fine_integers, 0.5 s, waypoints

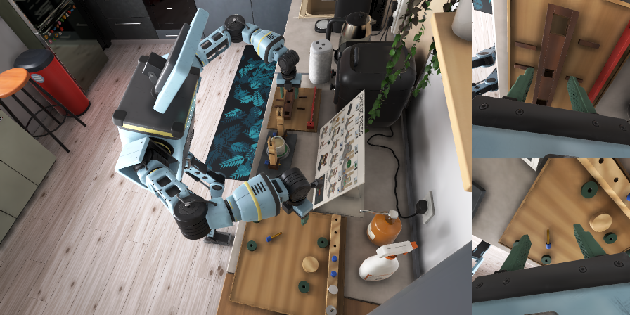R 560 -352 1053, -1 -1 -100, 71 -71 0, 73. L 526 307 976, 0 -1 -100, 99 -12 0, 57. Base. Camera 570 -783 2028, -21 55 -81, 98 12 -17
55981,-35229,105286,28988,11970,-129,7271,52600,30703,97551,23468,20794,-137,5740,0,0,0

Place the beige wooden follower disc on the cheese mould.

60112,-45729,99545,28955,11945,-111,7271,52607,30709,97539,23470,20797,-140,5740,2,1,0
